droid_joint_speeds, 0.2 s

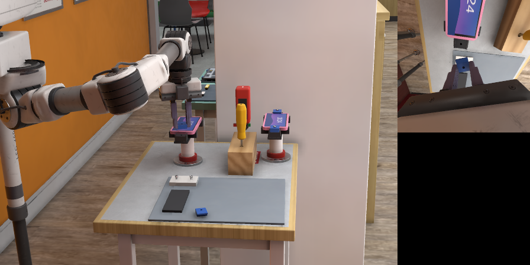R joints 35 102 -78 117 -75 95 -24, 619 176 163, 1 0 -100, 95 30 1, 25. Torso joints 634. Base. Camera 859 -1476 665, -11 95 -30, 99 11 -3

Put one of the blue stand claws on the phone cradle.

[-0.17, 0.07, -0.19, 0.04, -0.02, -0.23, 1.25, 1.00, 0.000, 0.000, 0.000, 0.00]
